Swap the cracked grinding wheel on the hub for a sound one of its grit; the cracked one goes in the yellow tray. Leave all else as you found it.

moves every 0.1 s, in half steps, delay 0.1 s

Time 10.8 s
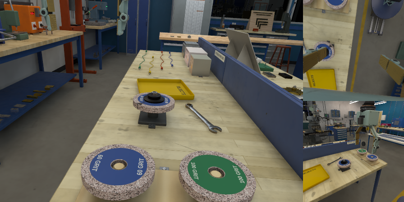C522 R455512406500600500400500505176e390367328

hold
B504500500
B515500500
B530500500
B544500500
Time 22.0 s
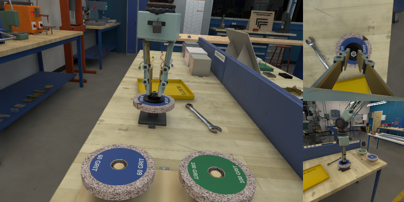C522 R506556424500600500409500540027e434394371

R500502500500584500500
R500500500500582500500
R500498500500582500500
R500500500500582500500
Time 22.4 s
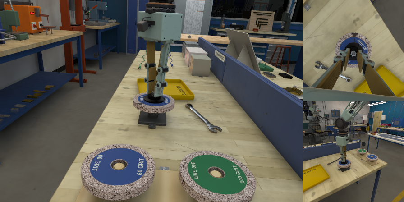C522 R506556424500600500449500586027e434394371

R500500500500584500500
R500500500500584500500
R500500500500582500500
R500500500500582500500
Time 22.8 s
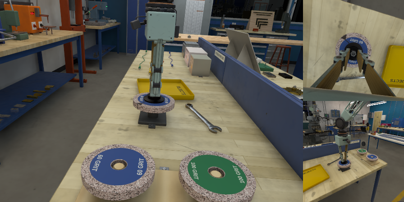C522 R506556424500600500501500600027e434394371

R500500500500584500500
R498500500500584500500
R500500500502582500500
R500500500502582500500
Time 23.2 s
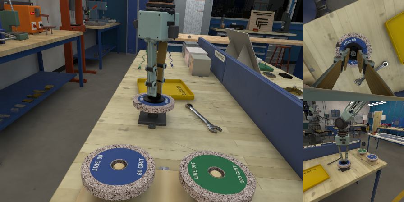C522 R506556424500600500565500576027e434394371

R500500500500582500500
R500500500500584500500
R500500500500580500500
R500500500500572500500
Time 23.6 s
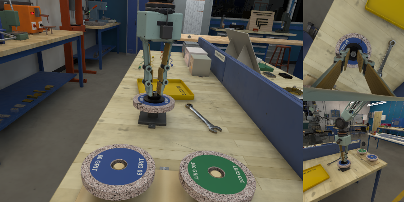C522 R506556424500600500595500532027e434394371

R500500502500552500500
R500500500500526500500
hold
hold
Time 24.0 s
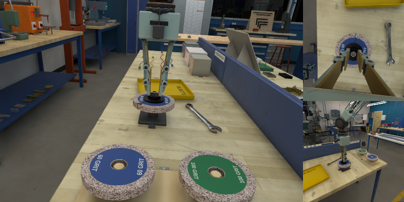C522 R506556424500600500600500494027e434394371

R500500500500500500473
hold
hold
hold
hold
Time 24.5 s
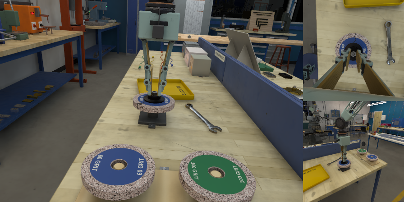C522 R506556424500600500600500494018e434394371

hold
R500500500500484500500
R500500500500452500500
R500500500500426500500
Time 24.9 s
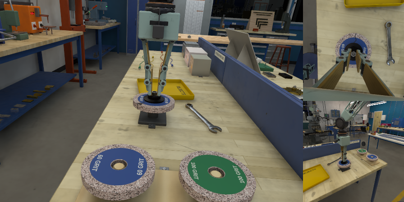C522 R506556424500600500600500498017e434394371

R500500500500418500500
R500500500500418500500
R500500500500416500500
R500500500500416500500
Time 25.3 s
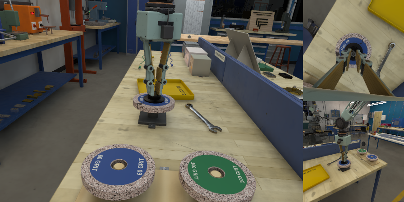C522 R506556424500600500585500553017e434393371

R500500500500416500500
R500500500500418500500
R500500500500418500500
R500500500500418500500
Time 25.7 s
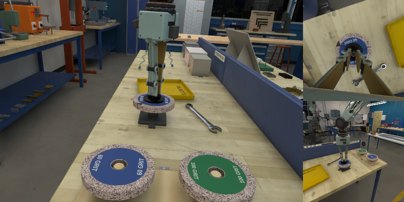C522 R506556424500600500532500595017e434393371

R500500500500416500500
R500500500500416500500
R500500500500416500500
R500500500500418500500
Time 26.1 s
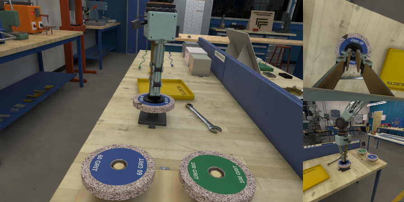C522 R506556424500600500471500596017e434393371

R500500500500418500500
R500500500500418500500
R500500500500416500500
R500500500500416500500
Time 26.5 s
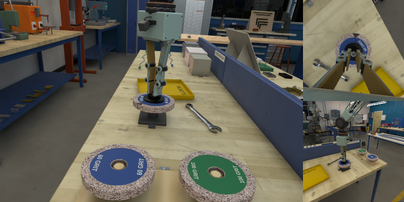C522 R506555424500600500426500567017e434394371

R500500502500416500500
R500500502500418500500
R500500500500418498500
R500500500500418498500
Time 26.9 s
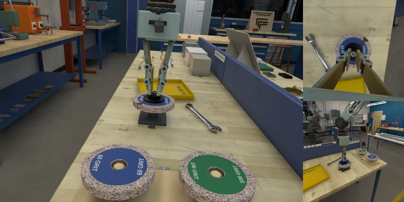C522 R506555424499600500400499504017e434394371

R500500500500418500500
R500500502500416500500
R500500502500416500500
R500500500500418498500
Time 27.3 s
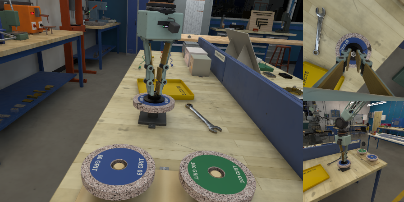C522 R506555424500600500412499452017e434394371

R500500500500418500500
R500500500500416500500
R500500500500416498500
R500500500500418500500
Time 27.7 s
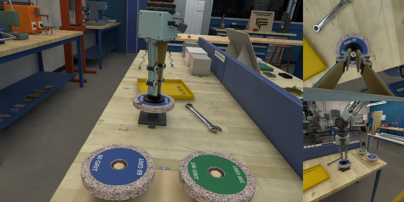C522 R506555424500600500457500410017e434394371

R500500500500418500500
R500500500500418500500
R500500500500424500500
R500500500500438500500
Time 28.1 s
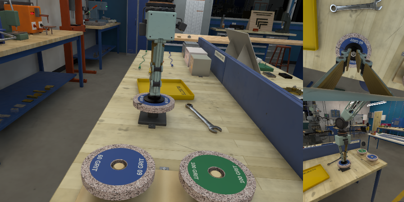C522 R506555424500600500516500401017e434394371

R500500500500464500500
R500500500500486500500
hold
hold
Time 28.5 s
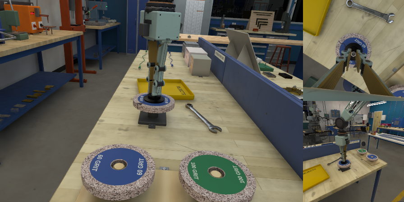C522 R506555424500600500545500411017e434393371

R500500500500500500510
hold
hold
hold
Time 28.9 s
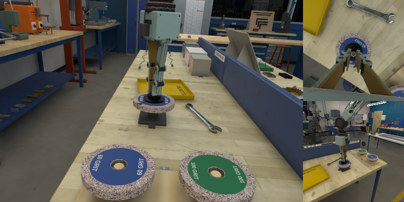C522 R506555424500600500545500411026e434394371

R500500500500506500500
R500500500500536500500
R500500500500566500500
R500500500500580500500
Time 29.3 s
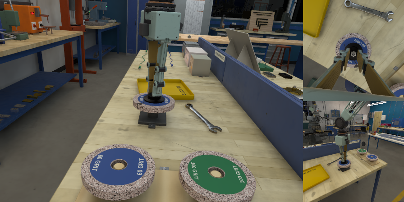C522 R506555424500600500535500406027e434394371

R500500500500584500500
R500500500500584500500
R500500500500582500500
R500500500500582500500
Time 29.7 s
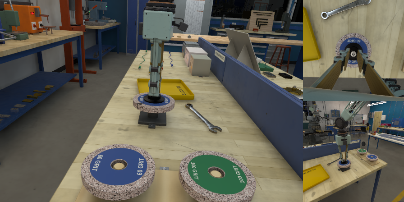C522 R506555424500600500476500403027e434394371

R500500500500584500500
R500500500500584500500
R500500500500582500500
R500500500500582500500
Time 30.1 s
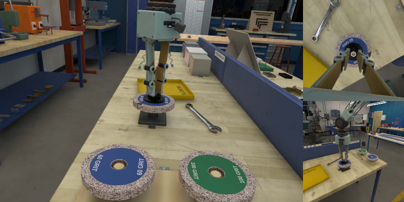C522 R506555424500600500424500435027e434394371

R500500500500584500500
R500500500500584500500
R500500500500582500500
R500500500500582500500
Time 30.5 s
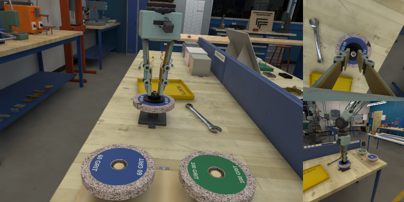C522 R506555424500600500400500491027e434394371

R500500500500582500500
R500500500500582500500
R500500500500584500500
R500500500500584500500
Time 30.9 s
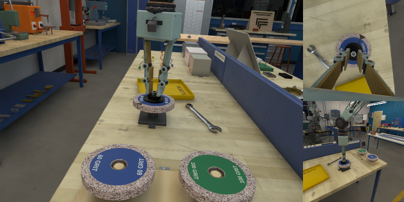C522 R506555424500600500413500550027e434393371

R500500500500582500500
R500500500500582500500
R500500500500582500500
R500500502500584500500
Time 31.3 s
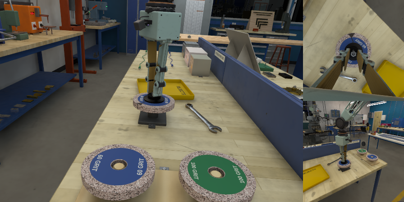C522 R506555424500600500466500594027e434393371

R500500502500584500500
R500500500500582500500
R500500500500582500500
R500500500500582500500
